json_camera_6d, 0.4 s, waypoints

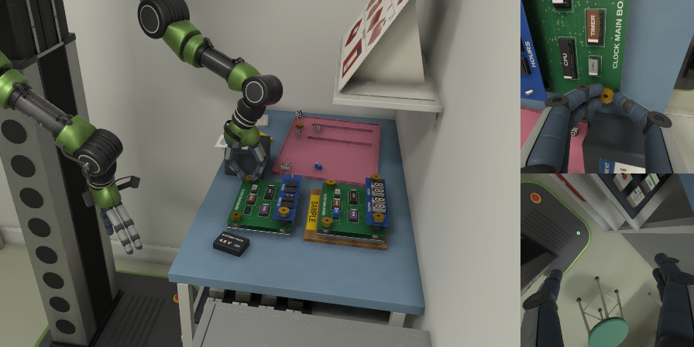R -327 149 1154, 22 91 34, 60 15 -79, 126, tips 0 -75 146, 12 74 147, -12 74 147. L -30 1 1283, 14 87 47, -97 2 26, 13, tips 0 16 145, 12 -14 146, -12 -14 146. Base. Camera 1503, 2 -86 -51
{"right": {"position": [-0.327, 0.149, 1.154], "rotation": [0.770, -0.378, 0.514, 0.599, 0.152, -0.786], "gripper": 0.126, "thumb": [0.000, -0.075, 0.146], "index": [0.012, 0.074, 0.147], "middle": [-0.012, 0.074, 0.147]}, "left": {"position": [-0.030, 0.001, 1.283], "rotation": [-0.216, 0.492, -0.843, -0.966, 0.018, 0.258], "gripper": 0.013, "thumb": [0.000, 0.016, 0.145], "index": [0.012, -0.014, 0.146], "middle": [-0.012, -0.014, 0.146]}, "base": [0.000, 0.000, 0.000]}

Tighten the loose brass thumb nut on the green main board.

{"right": {"position": [-0.326, 0.149, 1.153], "rotation": [0.770, -0.379, 0.514, 0.599, 0.153, -0.786], "gripper": 0.126, "thumb": [0.000, -0.075, 0.146], "index": [0.012, 0.074, 0.147], "middle": [-0.012, 0.074, 0.147]}, "left": {"position": [-0.029, 0.001, 1.284], "rotation": [-0.813, 0.282, -0.509, -0.577, -0.282, 0.766], "gripper": 0.000, "thumb": [0.000, 0.012, 0.143], "index": [0.012, -0.013, 0.145], "middle": [-0.012, -0.012, 0.145]}, "base": [0.000, 0.000, 0.000]}
